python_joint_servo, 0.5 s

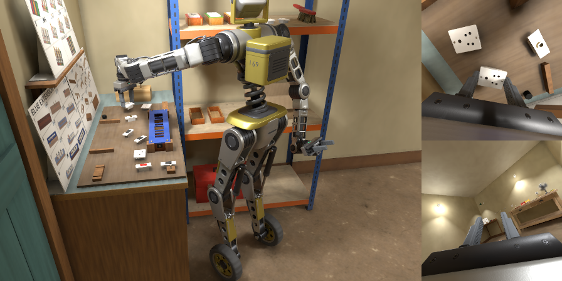R joints -21 21 -79 39 96 -102 28, -292 -202 780, -84 22 49, 12 97 -22, 40. L joints 68 43 -72 67 -106 85 39, 539 321 900, 0 0 -100, -29 96 0, 54. Torso joints 465. Base. Camera -864 1091 1504, 64 -61 -47, -70 -72 -1
right.servo_j([-0.363, 0.370, -1.375, 0.675, 1.681, -1.779, 0.490])
right.gripper.move(0.040)
left.servo_j([1.179, 0.748, -1.261, 1.168, -1.850, 1.490, 0.680])
left.gripper.move(0.054)
torso.move(0.465)
base.move(0.000, 0.000, 0.000)

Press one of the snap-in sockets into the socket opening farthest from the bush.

left.servo_j([1.179, 0.879, -1.292, 1.414, -1.810, 1.499, 0.046])
left.gripper.move(0.044)
